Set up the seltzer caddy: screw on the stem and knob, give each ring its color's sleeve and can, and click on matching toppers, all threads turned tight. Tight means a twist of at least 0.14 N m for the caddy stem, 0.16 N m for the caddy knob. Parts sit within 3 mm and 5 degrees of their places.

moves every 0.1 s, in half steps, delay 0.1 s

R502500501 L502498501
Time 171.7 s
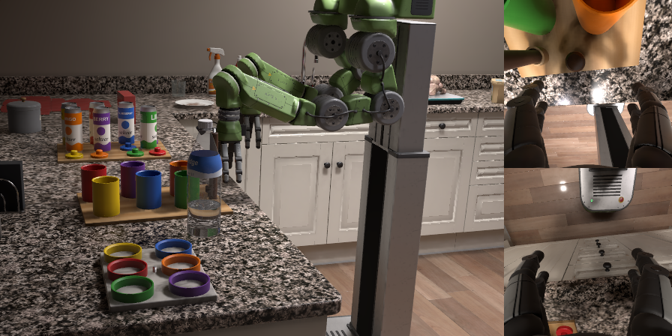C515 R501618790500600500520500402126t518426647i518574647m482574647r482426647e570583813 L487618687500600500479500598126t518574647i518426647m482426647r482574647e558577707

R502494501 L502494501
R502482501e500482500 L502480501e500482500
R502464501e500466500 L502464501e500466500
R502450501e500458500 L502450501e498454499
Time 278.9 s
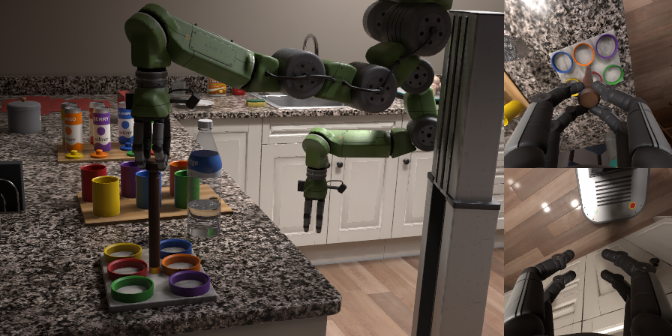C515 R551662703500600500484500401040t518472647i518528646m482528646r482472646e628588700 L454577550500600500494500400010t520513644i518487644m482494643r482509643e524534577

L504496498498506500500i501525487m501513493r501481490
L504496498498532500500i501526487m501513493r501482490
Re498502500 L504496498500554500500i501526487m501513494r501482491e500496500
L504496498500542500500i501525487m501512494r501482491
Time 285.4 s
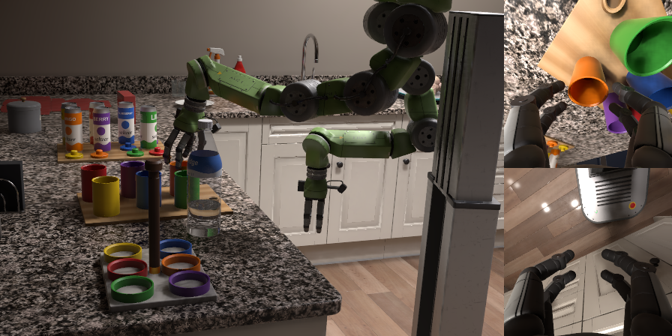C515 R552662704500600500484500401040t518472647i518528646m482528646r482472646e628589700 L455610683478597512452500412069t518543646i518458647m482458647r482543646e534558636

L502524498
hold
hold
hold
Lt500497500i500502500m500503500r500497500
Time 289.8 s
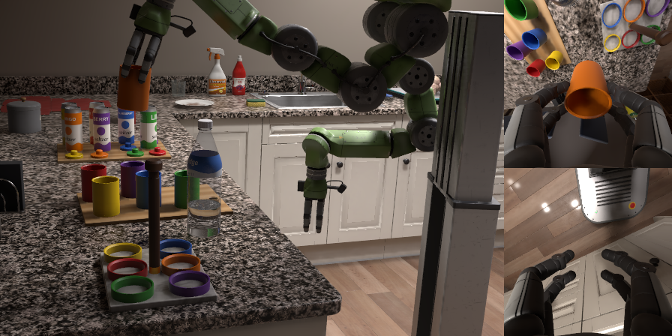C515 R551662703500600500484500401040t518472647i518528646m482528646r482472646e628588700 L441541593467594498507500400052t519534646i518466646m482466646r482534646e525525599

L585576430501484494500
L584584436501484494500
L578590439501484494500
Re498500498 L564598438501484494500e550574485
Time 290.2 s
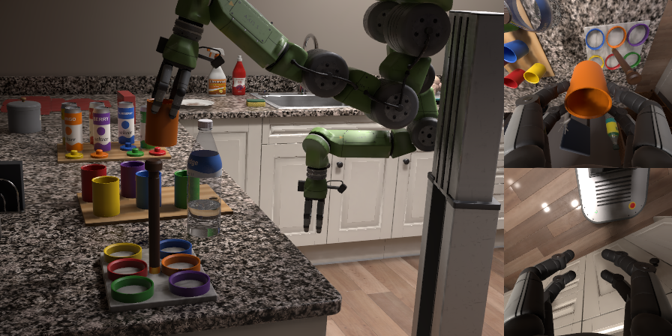C515 R552662703500600500484500401040t518472647i518528646m482528646r482472646e628588700 L458556578470595495519501402052t519534646i518466646m482466646r482534646e540538593

Re496500500 L548604434499484494500e538570483
L530610435501484494500
L516614435500486496500
L503616444500488498500
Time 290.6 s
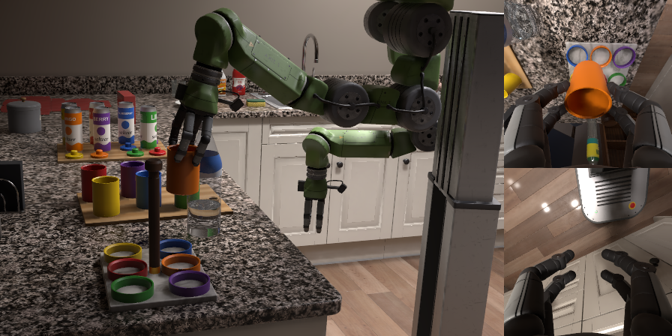C515 R551662703500600500484500401040t518472647i518528646m482528646r482472646e628588700 L468578564475596493530501405052t519534646i518466646m482466646r482534646e550552590

L498610456498492498500
L496590474498496500500
L499564490
L500532498500498502500
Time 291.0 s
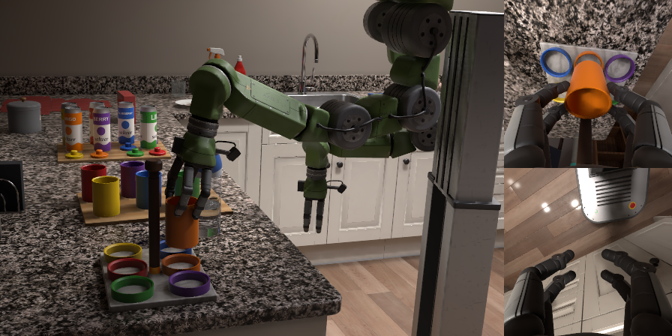C515 R551662703500600500484500401040t518472647i518528646m482528646r482472646e628588700 L468602554477597491536500407052t519534646i518466646m482466646r482534646e551563587

hold
hold
hold
hold
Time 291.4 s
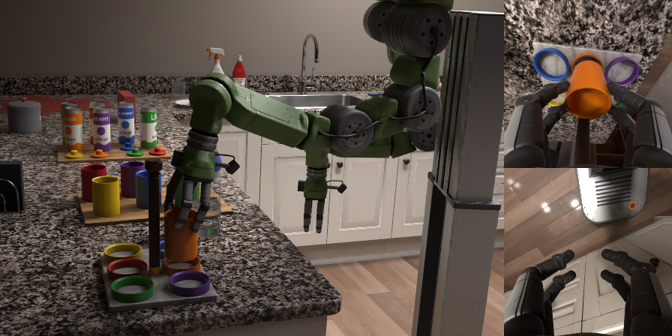C515 R552662703500600500484500401040t518472647i518528646m482528646r482472646e628588700 L468606553477597491537500407052t519534646i518466646m482466646r482534646e552565587

L502498502
L502498504
L503498506
hold
hold
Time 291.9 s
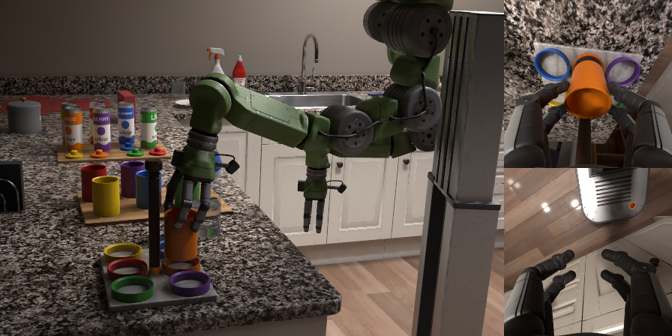C515 R551662703500600500484500401040t518472647i518528646m482528646r482472646e628588700 L468606554477597491537500407052t519534646i518466646m482466646r482534646e552565588

hold
L500518500498500500500
L500536500
L502540502
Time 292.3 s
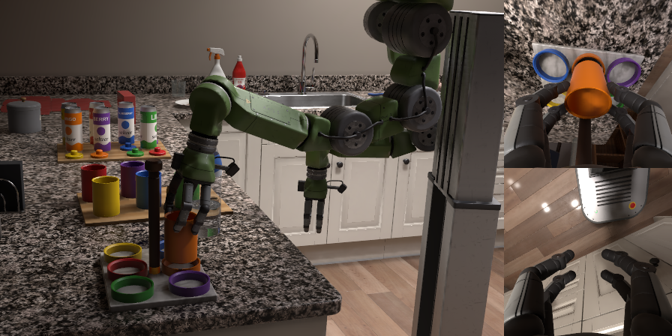C515 R552662703500600500484500401040t518472647i518528646m482528646r482472646e628588700 L468609554477597490537500407052t519534646i518466646m482466646r482534646e552565588

L502528502
L502514502
hold
L504500500
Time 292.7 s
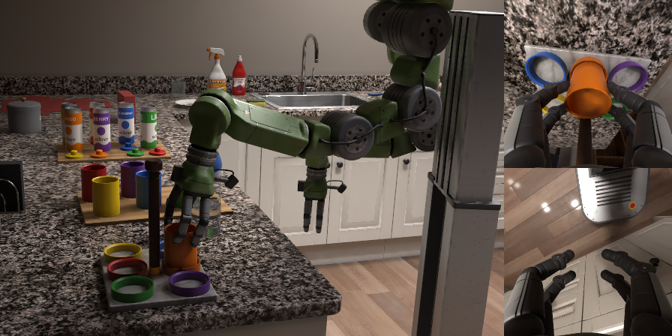C515 R551662703500600500484500401040t518472647i518528646m482528646r482472646e628588700 L468614554477597490537500407052t519534646i518466646m482466646r482534646e553568588

hold
Lt500492499i501511498m501512498r501488498
Lt500497500i500504500m500504500r500496500
Lt500501500i500499500m500499500r500501500
Lt500501500i500499500m500499500r500501500
Lt500502500i500498500m500498500r500502500
Lt500502500i500498500m500498500r500502500
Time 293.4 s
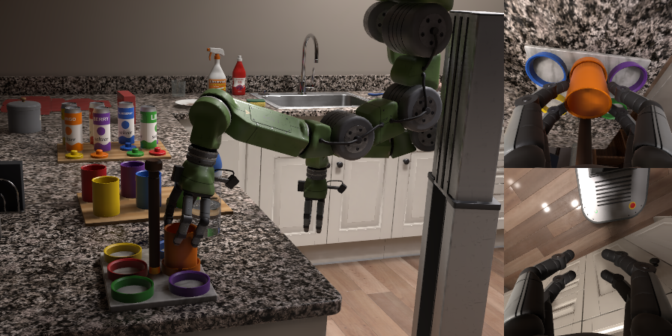C515 R551662703500600500484500401040t518472647i518528646m482528646r482472646e628588700 L468614554477597490537500407056t519536646i518464647m482464647r482536646e553568588

Lt500506500i500494500m500495500r500505500
Lt500506500i500493500m500494500r500506500
Li500495500
hold
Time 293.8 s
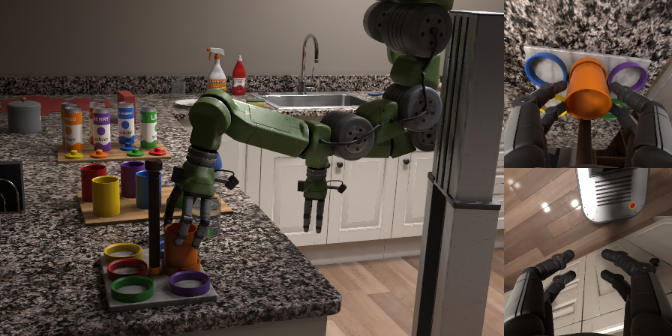C515 R551662703500600500484500401040t518472647i518528646m482528646r482472646e628588700 L468614554477597490537499407067t519542646i518458647m482459647r482542647e553568588

Lr500501500
hold
L502494502
L502470502
L502440502
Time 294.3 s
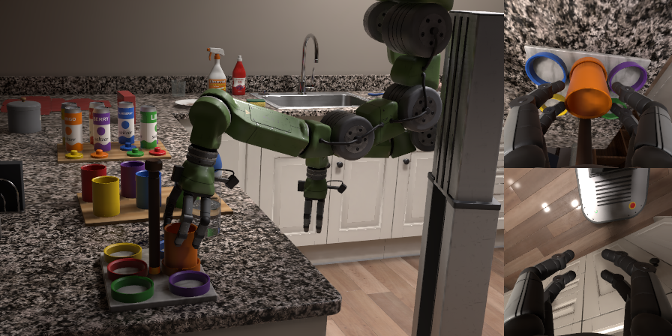C515 R551662703500600500484500401040t518472647i518528646m482528646r482472646e628588700 L468613554477597490537499407069t519543646i518457647m482457647r482543647e553568588

L500412504
L499398506500498500500
L499390512500494500500
L496390520500492500500
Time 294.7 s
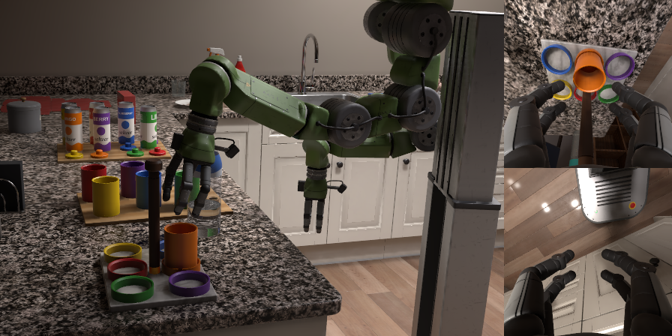C515 R552662703500600500484500401040t518472647i518528646m482528646r482472646e628588700 L468595554476597490538499408069t519543646i518457647m482457647r482543647e551561587

L491392527500492502500
L489396535500494502500
L486402547
L481408556
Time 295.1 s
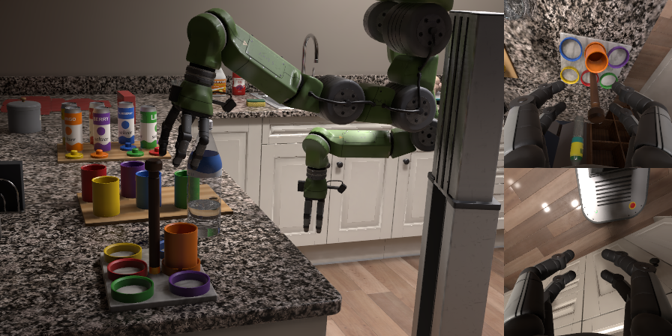C515 R551662703500600500484500401040t518472647i518528646m482528646r482472646e628588700 L465573561476596488543500410069t519543646i518457647m482457647r482543647e546549589

L476418568498502502500
L468430579498504502500
L460446585500506502500
L452458588500506502500
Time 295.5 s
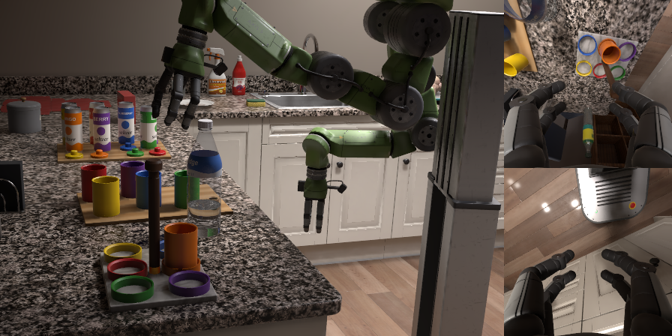C515 R552662703500600500484500401040t518472647i518528646m482528646r482472646e628588700 L458556578475596488540499409069t519543646i518457647m482457647r482543647e539534595

L443472589500506502500e454474536
L441482591500506504500e452480538
L443486591500506504500e456484540
L449488596500506504500
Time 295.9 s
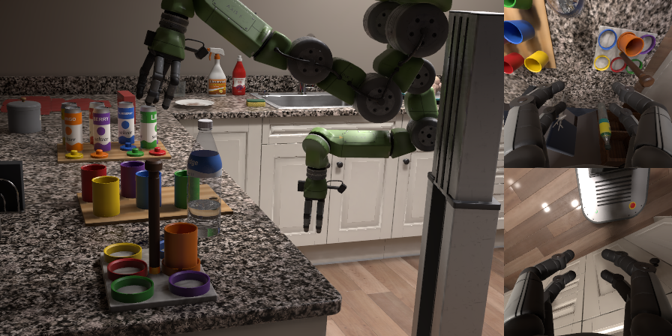C515 R551662703500600500484500401040t518472647i518528646m482528646r482472646e628588700 L447552594473596488537499407069t519543646i518457647m482457647r482543647e532530601

L457490598500506504500
L464490601500506504500
L472490604501506506500
L478492606501506506500
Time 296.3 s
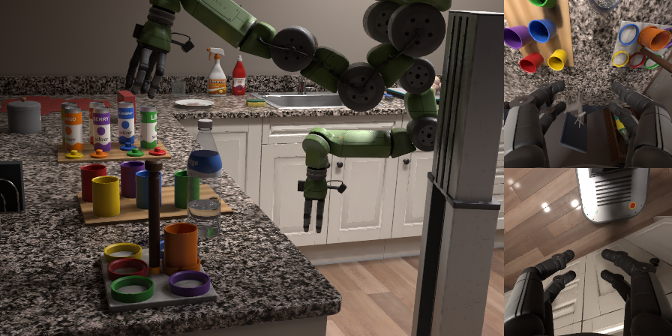C515 R551662704500600500484500401040t518472647i518528646m482528646r482472646e628588700 L437550615472595488533499406069t519543646i518457647m482457647r482543647e524525611

L484496607499506506500
L490502608499506506500
L498516604
L505532595500502504500
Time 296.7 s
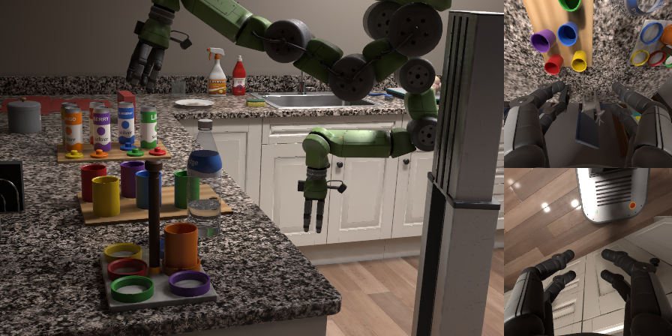C515 R551662704500600500484500401040t518472647i518528646m482528646r482472646e628588700 L434550638468594489530499405069t519543646i518457647m482457647r482543647e522521622

L511560573499500506500
Re500500500 L513584553499498506500e514564527
L511600531500494504500e516570518
Re498502500 L508604517500490504500e515568509
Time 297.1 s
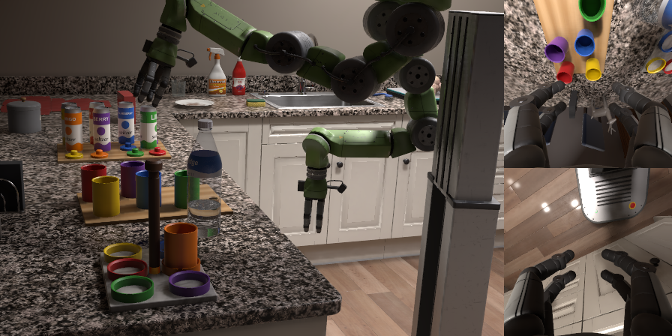C515 R552662704500600500484500401040t518472647i518528646m482528646r482472646e628588700 L435566654465593488532499405069t519543646i518457647m482457647r482543647e524532631

L507610509500490504500
L506608505500492504500
L506608503
L504602502
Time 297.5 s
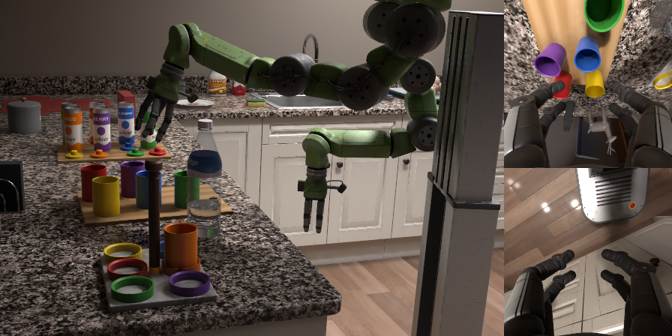C515 R551662704500600500484500401040t518472647i518528646m482528646r482472646e628588700 L436587655464592485537499407069t519543646i518457647m482457647r482543647e527542632

L504584500
L502560498
L502532498
hold
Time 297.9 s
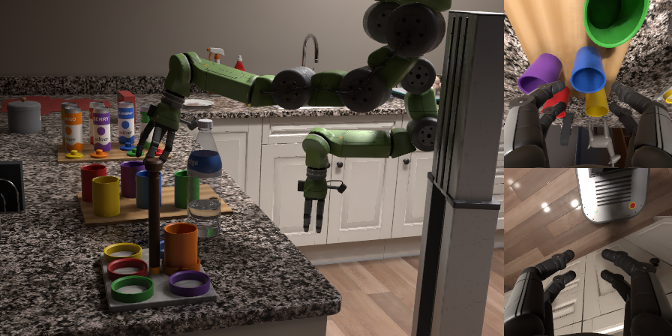C515 R551662704500600500484500401040t518472647i518528646m482528646r482472646e628588700 L436603655464592485537499407069t519543646i518457647m482457647r482543647e528550632

hold
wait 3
L502498496
L503498494
hold
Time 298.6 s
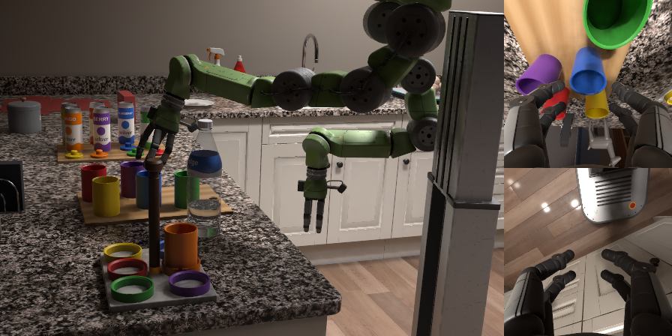C515 R551662704500600500484500401040t518472647i518528646m482528646r482472646e628588700 L436603655464592485537500407069t519543646i518457647m482457647r482543647e529550631

hold
hold
L504516500
L504532502
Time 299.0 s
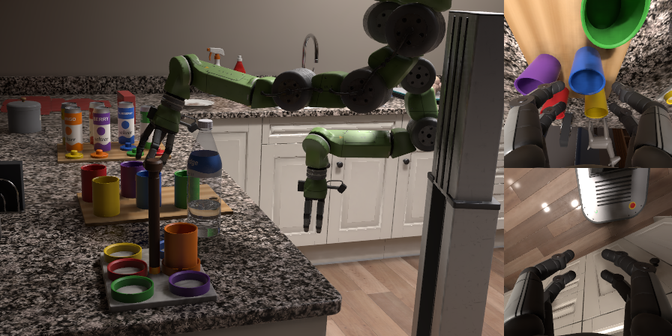C515 R552662704500600500484500401040t518472647i518528646m482528646r482472646e628588700 L436605655464592485537500407069t519543646i518457647m482457647r482543647e529551631

L504544502
L500542500
L502538498
L502528498
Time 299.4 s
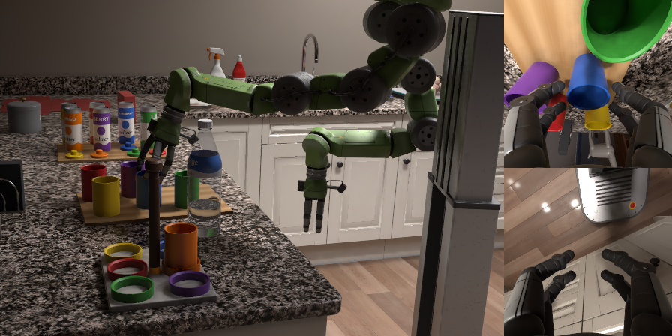C515 R551662704500600500484500401040t518472647i518528646m482528646r482472646e628588700 L436614655464592485537499407069t519543646i518457647m482457647r482543647e529553632

L504516498
hold
hold
hold
Lt500497500i500503500m500503500r500497500
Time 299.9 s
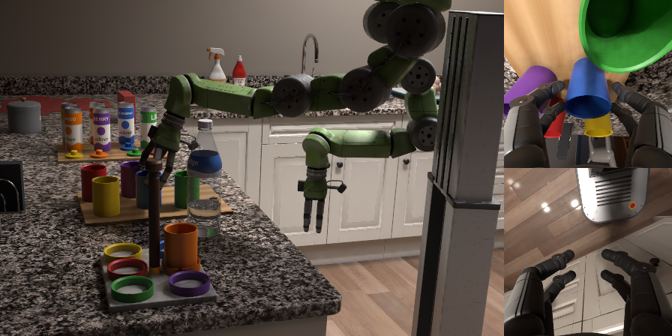C515 R552662704500600500484500401040t518472647i518528646m482528646r482472646e628588700 L437616656464592485537500407069t519543646i518457647m482457647r482543647e529554632

Lt500491500i500508500m500508500r500492500
Lt500488500i500512500m500512500r500488500
Lt500489500i500512500m500512500r500488500
Lt500498499i500504499m500504499r500496499
Lt500495499i500510498m500511498r500490498
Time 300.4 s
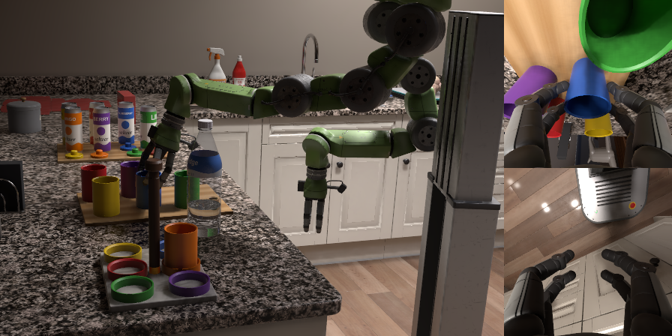C515 R551662704500600500484500401040t518472647i518528646m482528646r482472646e628588700 L436616655464592485537500407053t519534647i518465647m482464647r482535647e529554631

Lt500490497i500516496m500518496r500484496
hold
Lm500516497
Lt499490498
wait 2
L502468498
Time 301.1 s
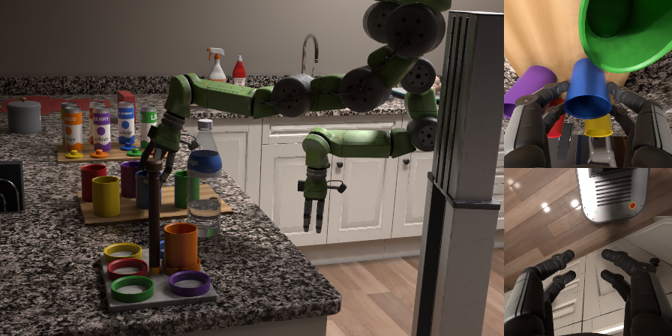C515 R551662704500600500484500401040t518472647i518528646m482528646r482472646e628588700 L436616655464592485537500407052t519534646i518466646m482465646r482535646e529554631

L502436498
L500408500
L500394500
L500386502
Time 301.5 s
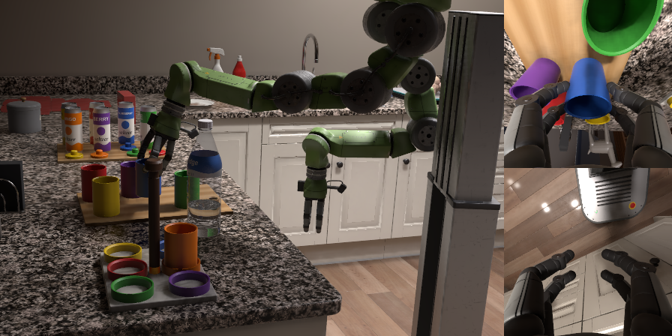C515 R551662704500600500484500401040t518472647i518528646m482528646r482472646e628588700 L436602656464592485537500407052t519534646i518466646m482465646r482535646e529549632

L498386502502502498500
L498388502502508496500
L496392502500516496500
L494396503500526496500
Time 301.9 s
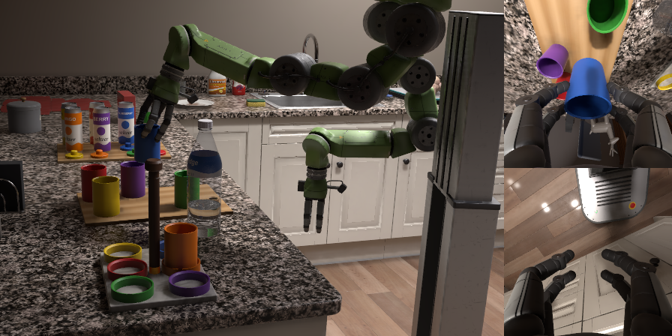C515 R551662704500600500484500401040t518472647i518528646m482528646r482472646e628588700 L436579656465593488533500406052t519534646i518466646m482465646r482535646e526537632

L489396505500534496500e478442498
L486400505500538496500e472440495
L480404500500536498500
L471424487500530498500
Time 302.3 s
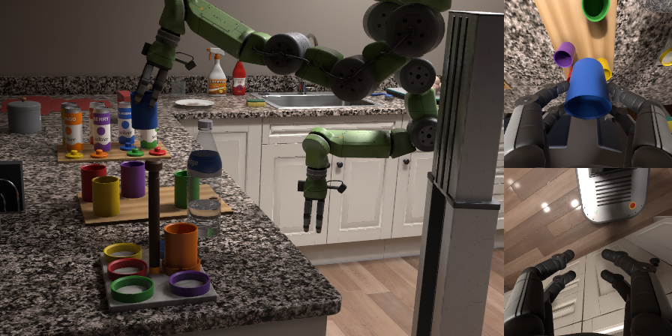C515 R551662704500600500484500401040t518472647i518528646m482528646r482472646e628588700 L433561658465594495512500401052t519534646i518466646m482465646r482535646e522528632

L465448471500524498500
L463476440502520498500
L468496413502520498500
L475514397500522498500
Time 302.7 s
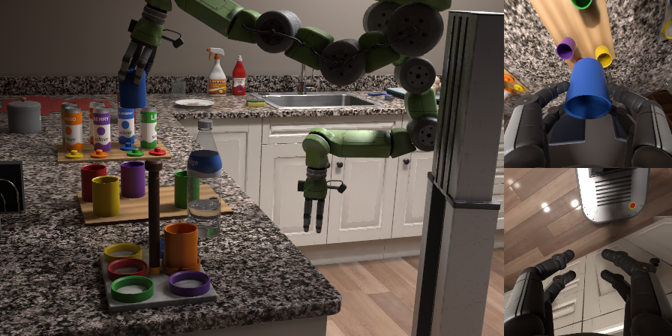C515 R551662704500600500484500401040t518472647i518528646m482528646r482472646e628588700 L426549652466594502493500400052t519534646i518466646m482465646r482535646e516516627

L482520390500522500500
L490528391500522500500
L498530391500522500500
L504536396500524502500
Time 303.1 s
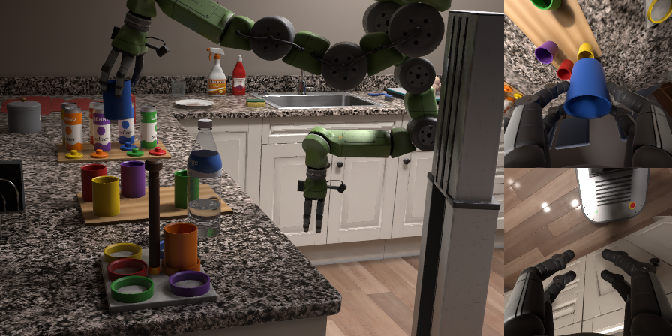C515 R551662703500600500484500401040t518472647i518528646m482528646r482472646e628588700 L421554630468595508477500403052t519534646i518466646m482465646r482535646e513520614

L507540398500524502500
L515548401500524502500
L525550404500524502500
L540558413500526502500
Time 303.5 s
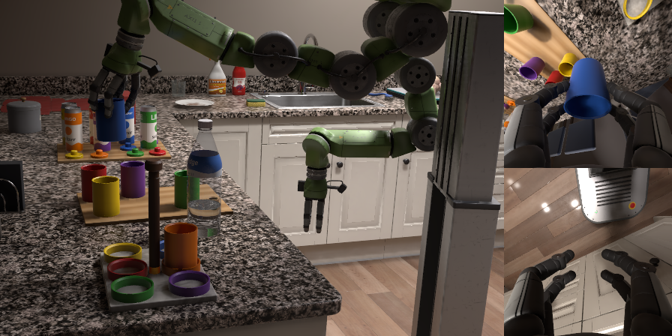C515 R551662704500600500484500401040t518472647i518528646m482528646r482472646e628588700 L422562609469594514460500408052t519534646i518466646m482465646r482535646e514529602

L551558422502528502500
Re498500500 L563560430502528502500e540570456
L568556436502528502500
L574558443502528502500
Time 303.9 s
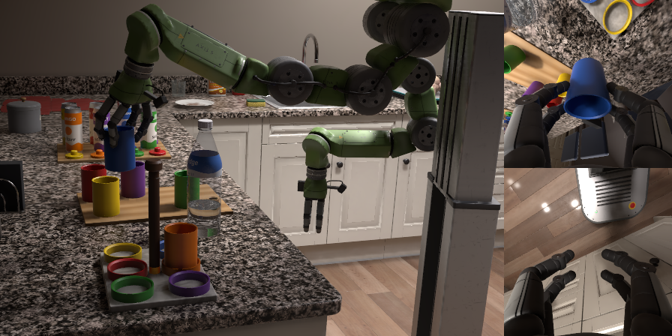C515 R551662703500600500484500401040t518472647i518528646m482528646r482472646e628588700 L433576590471593521441500419052t519534646i518466646m482465646r482535646e525546589

L577558447502530502500
L579562451502528500500
L578564457502524500500
L576570463
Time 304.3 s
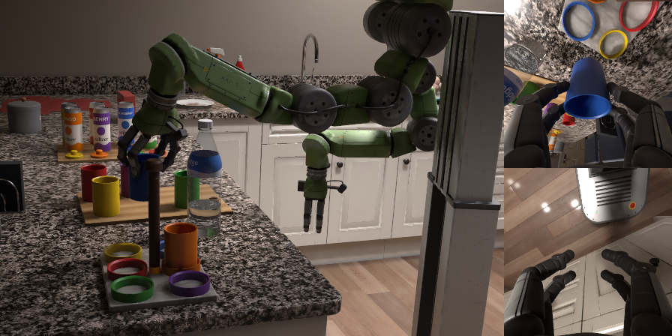C515 R552662703500600500484500401040t518472647i518528646m482528646r482472646e628588700 L447588580474592528427500432052t519534646i518466646m482465646r482535646e533555585

L567572470500498500500
L546566482500494500500
L527554492
L512530497
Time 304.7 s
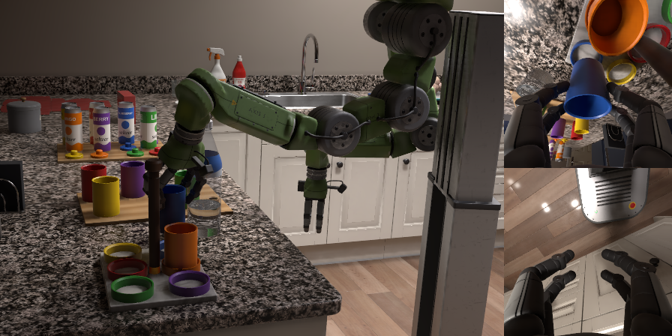C515 R552662703500600500484500401040t518472647i518528646m482528646r482472646e628588700 L461602574474592529425500434052t519534646i518466646m482465646r482535646e545566584

L504510500
hold
hold
hold
